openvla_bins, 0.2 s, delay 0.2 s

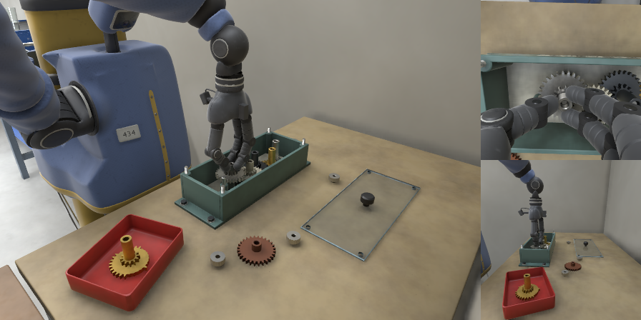R -25 5 781, -1 88 48, 69 -34 64, 4, tips 0 -14 176, 15 15 178, -15 11 177. Base. Camera 1283, 0 -88 -48

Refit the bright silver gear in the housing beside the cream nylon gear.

128 129 129 128 128 128 6 128 116 133 128 139 132 128 135 131 128 128 128
